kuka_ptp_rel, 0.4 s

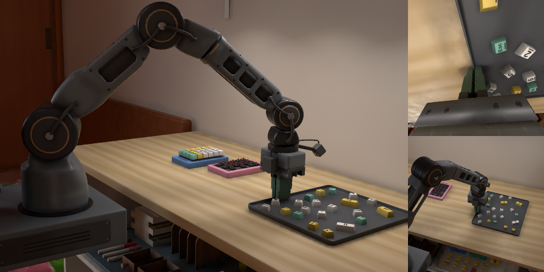R joints 25 39 91 0 50 -26, 522 -212 20, 0 0 -100, 2 -100 0, 2. Torso joints 375. Base. Camera -307 -1103 407, 55 81 -21, 83 -56 2

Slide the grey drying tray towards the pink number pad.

PTP_REL {A1 -4.01, A2 -4.93, A3 9.01, A4 0.32, A5 -3.79, A6 4.15}
GRIP(0.4)
